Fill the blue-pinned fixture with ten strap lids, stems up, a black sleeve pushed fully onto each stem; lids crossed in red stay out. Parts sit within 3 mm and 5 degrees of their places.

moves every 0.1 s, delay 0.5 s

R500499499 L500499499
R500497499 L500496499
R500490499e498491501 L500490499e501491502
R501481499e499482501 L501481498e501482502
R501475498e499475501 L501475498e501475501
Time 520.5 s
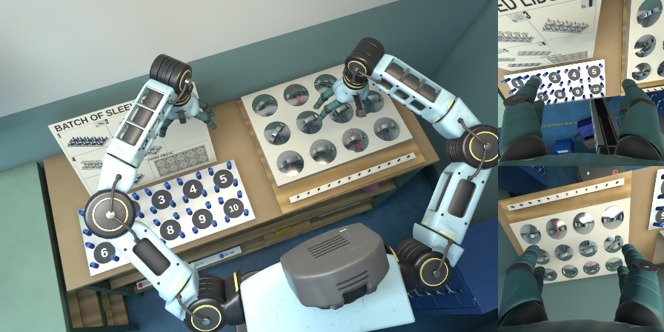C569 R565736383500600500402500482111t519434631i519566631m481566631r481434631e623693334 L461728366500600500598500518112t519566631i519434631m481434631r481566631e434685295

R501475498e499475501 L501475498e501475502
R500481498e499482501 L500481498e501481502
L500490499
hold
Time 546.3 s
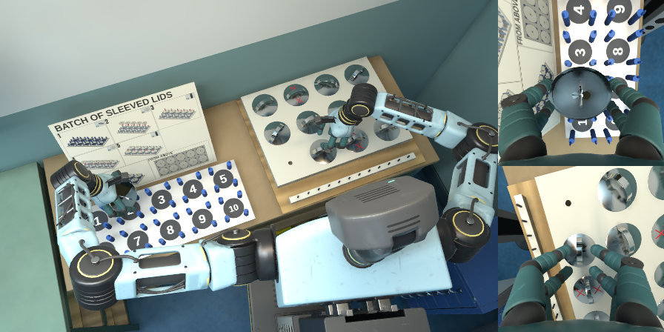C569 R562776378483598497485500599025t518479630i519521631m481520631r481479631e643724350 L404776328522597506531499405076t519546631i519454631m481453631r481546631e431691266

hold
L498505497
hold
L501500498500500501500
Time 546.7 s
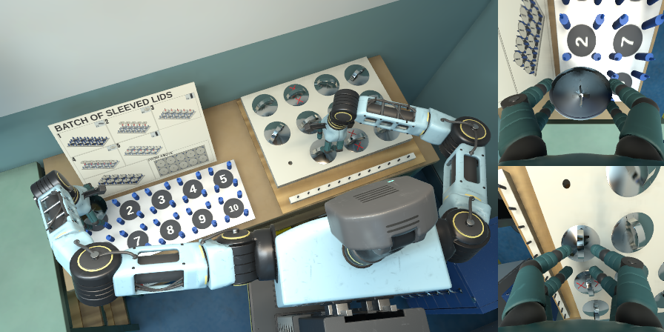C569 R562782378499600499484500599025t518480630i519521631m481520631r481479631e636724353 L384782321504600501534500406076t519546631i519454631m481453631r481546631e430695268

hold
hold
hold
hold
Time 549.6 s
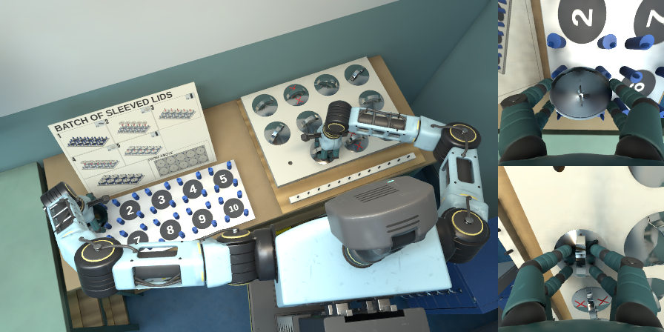C569 R563794377500600500484500599021t518481631i519519631m481519631r481481631e635730352 L382796320502600501535500406077t519546631i519453631m481453631r481547631e428702272

Ri500495500m500496500r500505500
Rt500504500i500495500m500496500r500505500
Rt500504500i500495500m500496500r500505500
Ri500495500m500496501r500505500
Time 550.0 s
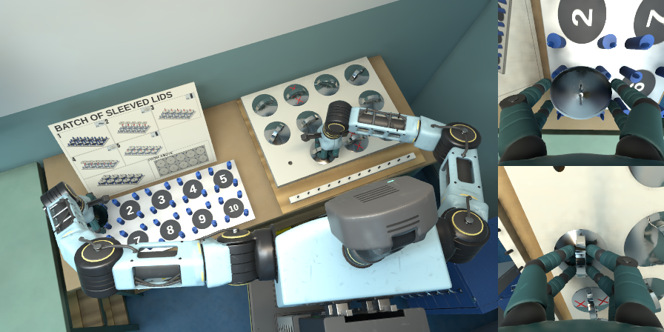C569 R563794377500600500484500599011t518486630i519513631m481514631r481487631e635730352 L382796320502600501535500406086t519551631i519449631m481449631r481551631e428702272

Rt500502499i500494497m500495498r500506497
Rt500509495i500483490m500483491r500517490
Rt500516491i500474483m500473483r500526483
R501496499t500518490i500473482m500472482r500527482 L501496499
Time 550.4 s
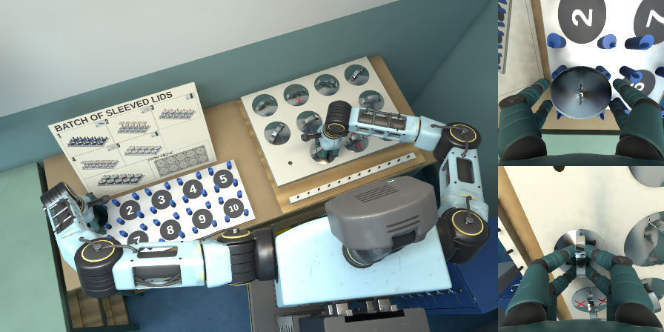C569 R563795378500600500484500599002t518490631i519508631m481510631r481492631e635730352 L382796320502600501535500406089t519552631i519448631m481447631r481552631e428702272

R501490499i500475484r500526482 L501491499
R501480499t501516491m500474483e501489503 L501482499
R501468499i500476484e502484504 L501473499
R501465500500500503500 L513470504501501497500
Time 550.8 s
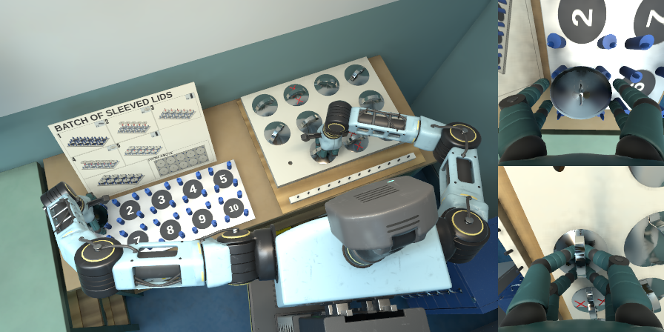C569 R563795377500600500484500599000t518492630i519504630m481507630r481496630e635730352 L382796320502600501535500406089t519552631i519448631m481447631r481552631e428702272

R501470501499500509500 L533473512502502491500
R500478501498500515500 L554479520503502485500
R499483501497500520500 L568482526504502481500
R499484502497501522500 L575483529504503479500
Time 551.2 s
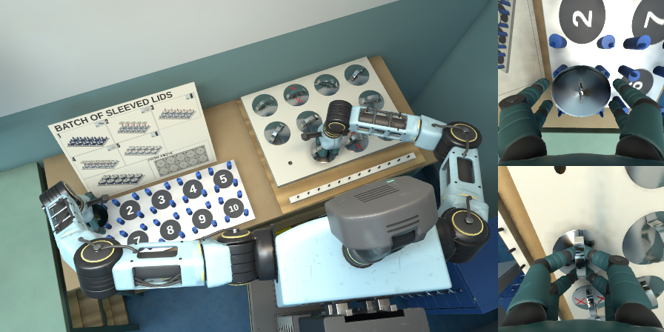C569 R563791377500600500484500599000t518494629i519503629m481506630r481497629e635727352 L382793320502600501535501406089t519552631i519448631m481447631r481552631e429700271

R499484502497501523500 L577483530505503478500
R499484502497501524500 L578483530505503478500
R499484502497501524500i500475483 L578483530505503478500
R499485502497501524500 L579483530505503477500
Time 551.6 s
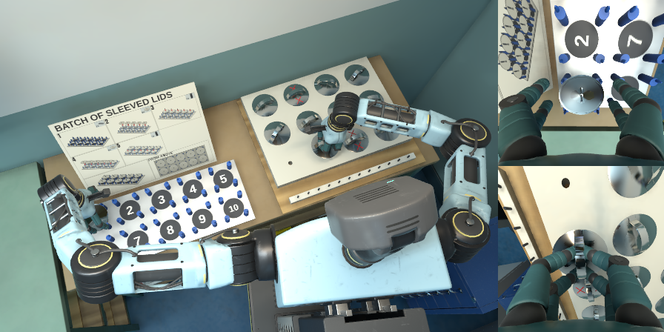C569 R562782378490600499484499599000t518494629i519503629m481506630r481497629e641725351 L392785324511599503533499406089t519552631i519448631m481447631r481552631e430695268

R499485502497501524500t500515492 L579483531505503477500
R499485503497501524500 L579484531505503477500
R499485503497501524500 L579484531505503477500
R498485503497501524500 L579484531505503477500
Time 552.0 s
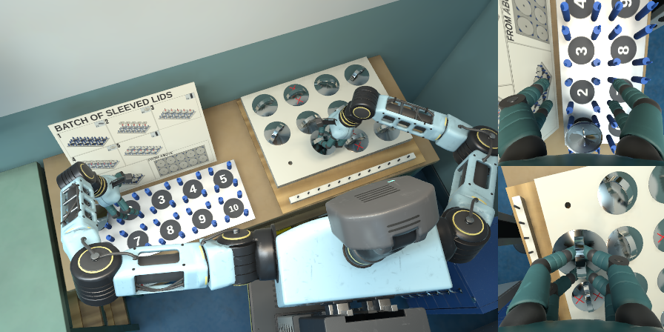C569 R561777379466594496485499599000t518494629i519503629m481506630r481497629e649727346 L416780334533594507530497405089t519552631i519448631m481447631r481552631e430695268

R498485502497501524500 L579483531506503478500
R498485502497500524500e510509486 L579483531506503478500
R499485502497501524500t501501500i500495498m500493497r500505498 L579484531505503478500
R498486502497501523500t501509496i500484491m500482491r500516491 L579484531505502477500
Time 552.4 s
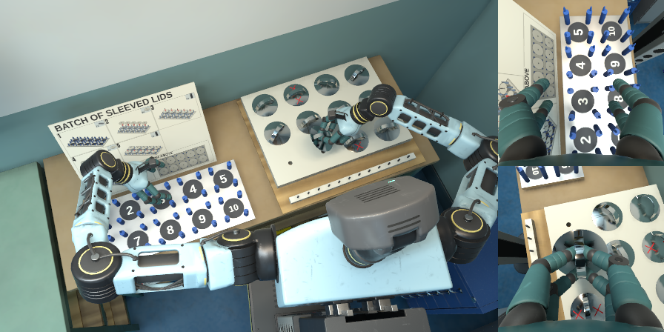C569 R560773379445583493486499599000t518494629i519503629m481506630r481497629e654729341 L438775343552585510526496404089t519552631i519448631m481447631r481552631e429698269

R498486502497501523500t501516491i500474482m500473482r500526482 L579484531505502477500
R497486502497501524500m500472482 L579484531506502477500
R497486502497501524500t500516491 L579484531506502478500
R497486502497501524500r500526483 L580484530505502478500
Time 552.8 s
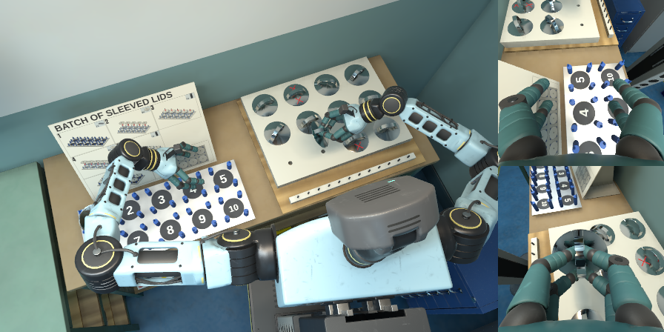C569 R558767380424564491487499599000t518494629i519503629m481506630r481497629e659733335 L466769354572568513521495402089t519552631i519448631m481447631r481552631e428708276

R496487501497501524500 L580484531505502478500
R494489501497501523500 L580484530505503477500
R490492500497501522500 L579485530506503476500e536549544
R487495499498501519500 L572488525506502476500e539547538
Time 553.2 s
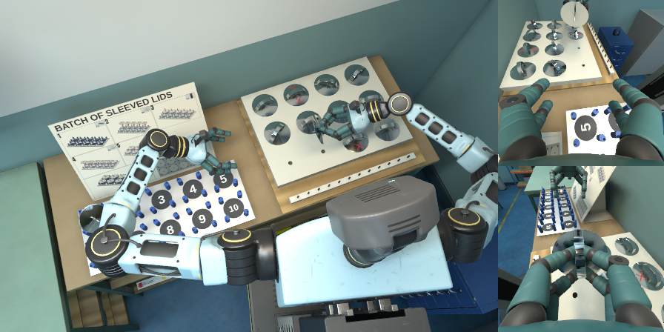C569 R557762381410542490488499599000t518494629i519503629m481506630r481497629e660738331 L491764364587548513517496402089t519552631i519448631m481447631r481552631e429721286

R487497498498501515500 L558492518505502478500e539545526
R489498498499501511500 L540496509504501483500e532537514
hold
L510499500
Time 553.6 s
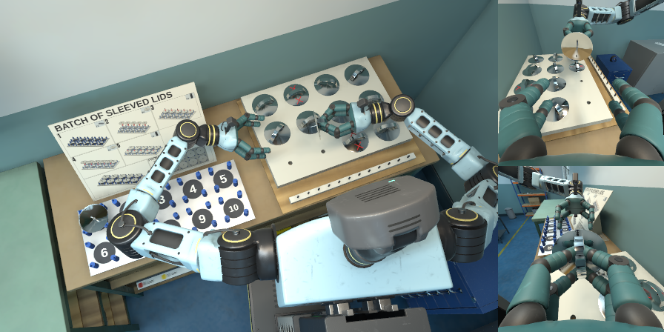C569 R555757382402518489489500599000t518494629i519503629m481506630r481497629e657746328 L516759374596525512513497401089t519552631i519448631m481447631r481552631e437736299

hold
hold
R500500499 L500500499500500499500
L500500499
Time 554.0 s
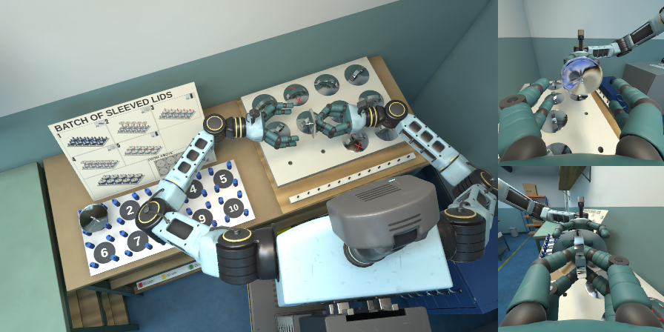C569 R551756382400501490490500600000t518494629i519503629m481506630r481497629e653751327 L534756380600503509510500400089t519552631i519448631m481447631r481552631e447748306

hold
hold
hold
R500499498
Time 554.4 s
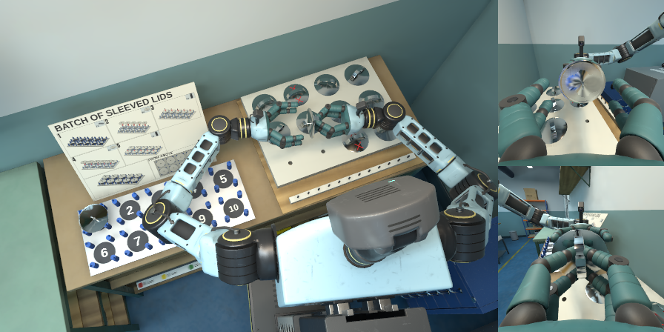C569 R550756382400500490490500600000t518494629i519503629m481506630r481497629e652752327 L535756381599500510510500401089t519552631i519448631m481447631r481552631e448749306

R499499498
hold
hold
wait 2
L510499498503498501500t500502500i500498500m500498500r500502500
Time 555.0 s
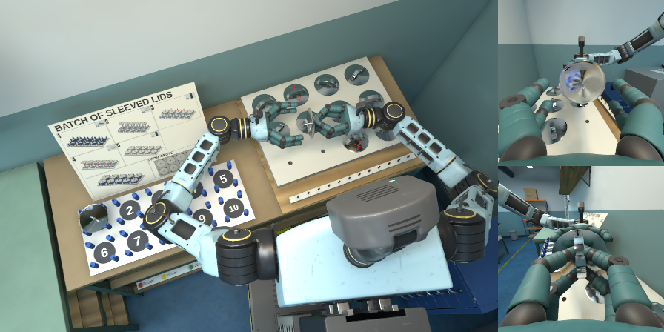C569 R550756382400500490490500600000t518494629i519503629m481506630r481497629e652752327 L535756381600500510510500400089t519552631i519448631m481447631r481552631e448749306

L520499498505496501500
L528499498505495501500r500502500
L529499499
L521500500502498501500
L512499500
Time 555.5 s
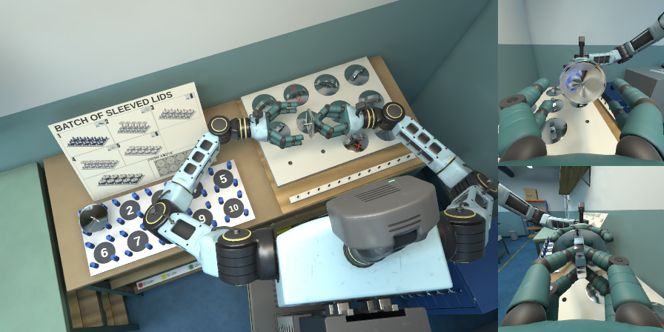C569 R550756382400500490490500600000t518494629i519503629m481506630r481497629e652752327 L536756381599500510510501401089t519553631i519447631m481447631r481552631e449749306

hold
hold
hold
hold
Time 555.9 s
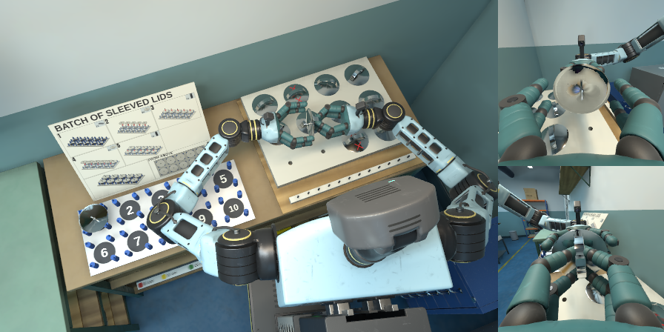C569 R550756382400500490490500600000t518494629i519503629m481506630r481497629e652752327 L543756381599500514514505401092t519554631i519446631m481446631r481554631e450751306

hold
hold
L499500499
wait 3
Lt500494500i500505500m500505500r500495500
hold
Lt500494500i500505500m500505500r500495500
Lt500494500i500505500m500505500r500495500
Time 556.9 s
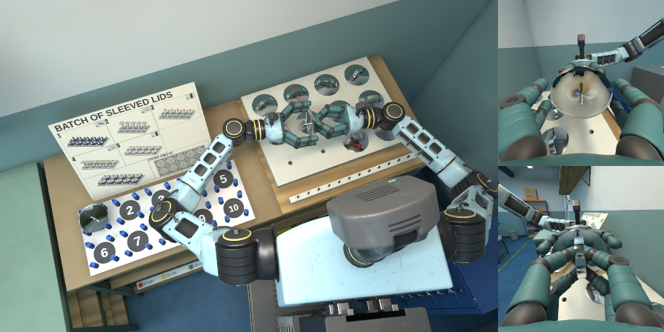C569 R550756382400500490490500600000t518494629i519503629m481506630r481497629e652752327 L545756381599501514514506401092t519554631i519446631m481446631r481554631e451751307

Lt500499500i500505500m500506500r500495500
Li500505500m500506500r500495500
Lt500497500i500504500m500503500r500497500
Lt500492501i500508501m500508501r500491501
Lt500488501i500513501m500513501r500485501
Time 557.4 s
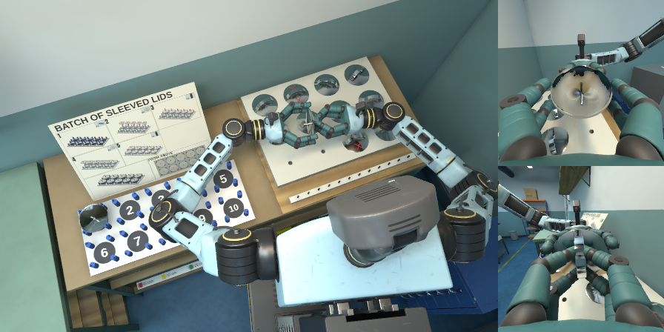C569 R550756382400500490490500600000t518494629i519503629m481506630r481497629e652752327 L545756381599501514514506401082t519549631i519451631m481450631r481550631e451751307

Lt500488500i500514500m500514500r500484500
Li500514500m500514500
Lt499490500
Li500515500m500515500r500486500
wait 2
Rt500508496i500486492m500485492r500514492
Rt500499500i500499500m500501500r500500499
Rt500498500i500502500m500502500r500498500
Rt500496500i500504500m500504500r500496500
Rt500491501i500513500m500511500r500487501
Rt501489501i500516500m500513500r500484501
Rt501492501i500514500m500510500r500488501
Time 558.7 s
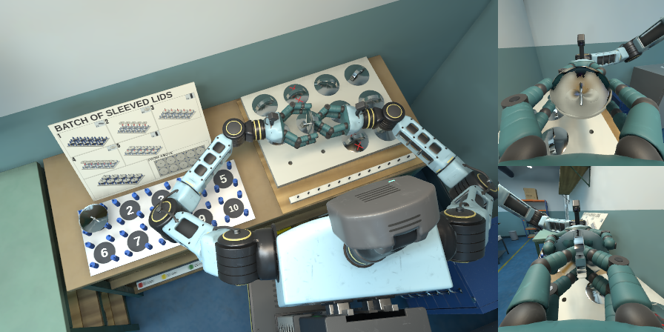C569 R550756382400500490490500600000t518494629i519503629m481506630r481497629e652752327 L545756381599501514514506401077t519546631i519453631m481453631r481547631e451751307

Rt501496501i500507501m500504501
Ri500502501
hold
R503499499 L499499498
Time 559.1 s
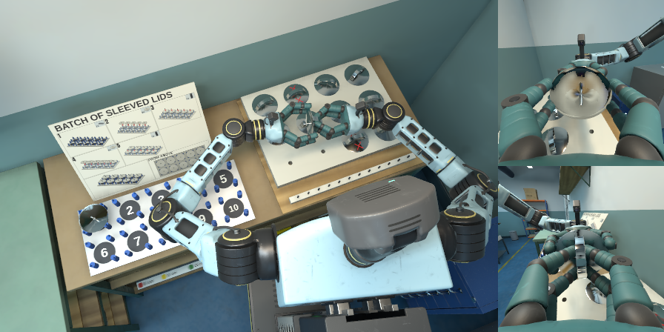C569 R550756382400500490490500600009t518486630i519512630m481514631r481489630e652752327 L545756381599501515514506401076t519546631i519453631m481453631r481547631e451751307

R507499499i500499500 L497499498
R514500500 L494499498
R521500501 L490499497
R527501502501499496500e514488498 L479501493499499504500
R530504504502499489500 L461504486497498510500
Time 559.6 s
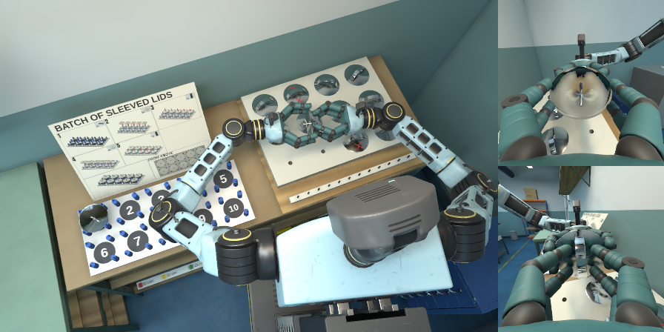C569 R550756382400500490490500600025t519480631i519521631m481521631r481480631e652752327 L545756381599501514514506401076t519546631i519453631m481453631r481547631e451751307

R531506506503499483500 L444507478495498517500e460462472
R532508507503499478500 L432509473494497521500e456450466
R533509508503499475500 L426509470494497523500
R534510508504499474500 L424510469493497524500
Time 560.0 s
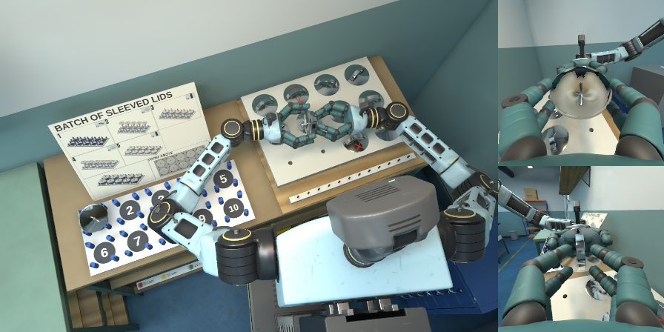C569 R555756382400500490490500600024t519480631i519521631m481521632r481480631e655751325 L543756381599501515515506401076t519546631i519453631m481453631r481547631e450751305

R535510509504498474500 L424510469493498525500
R535511509504498474500 L424510469492498525500
R535511509504499473500 L424510469493498525500
R535511509504499473500 L424510469492497525500
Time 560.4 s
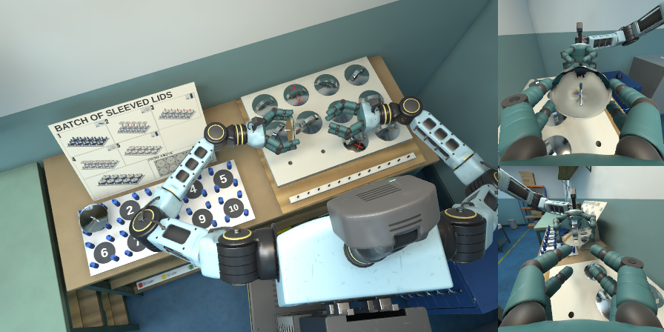C569 R565759384402518489489499599024t519480631i519521631m481521632r481480631e662742326 L526759374597519517517503402076t519546631i519453631m481453631r481547631e436737295

R535510508504499473500 L425510469493497525500
R535510508504499473500 L424510470493497525500
R534510508504499473500 L424511470492498526500
R534511508504498473500 L424511470492497526500
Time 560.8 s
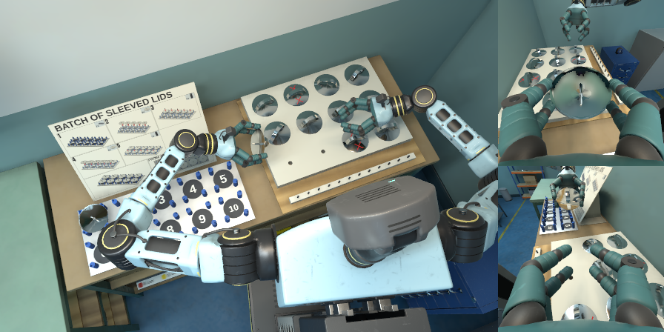C569 R576763387411545489487498599024t519480631i519521631m481521632r481480631e665734328 L501763365587545518520501402076t519546631i519454631m481453631r481547631e429718282

R533511508504498474500 L424511469492497526500
R533511508504498474500 L424511469492497526500e507473485
R533511508504499474500 L424511469493497526500
R533511508504499473500 L424510470493497526500
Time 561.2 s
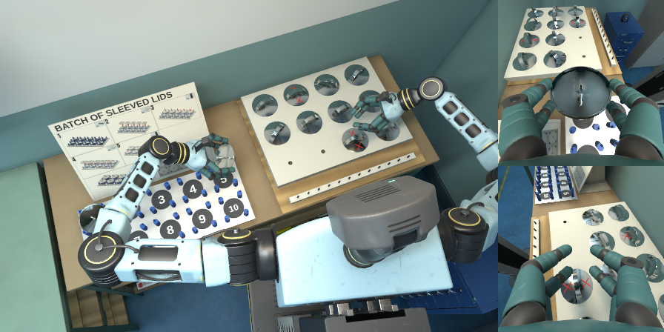C569 R587767390428569491485498599024t519480631i519521631m481521632r481480631e666729330 L477767355572568517524500403076t519546631i519453631m481453631r481547631e428702273

R533511508504499473500e494492510 L424511470492497525500
R533512508504499473500e494491510 L425511470492497526500
R532514508504498474500 L425512469492497526500
R531516508503498475500 L426514470493497526500
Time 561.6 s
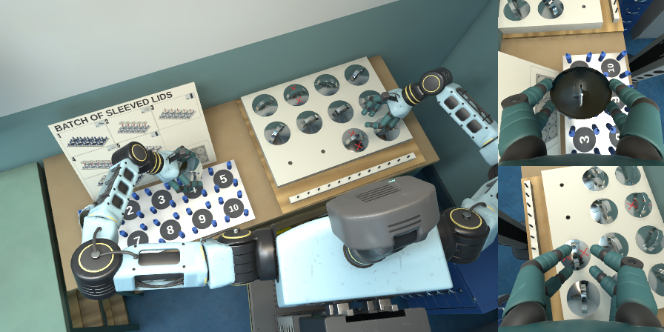C569 R598771393451587493483498598024t519480631i519521631m481521632r481480631e665726332 L452771346550586513528499404077t519546631i519453631m481453631r481546631e430692268

R525519506503499480500 L437518474494497522500
R516522503502499486500 L455524481496498516500
R508520501 L474524488497499510500
L488517494
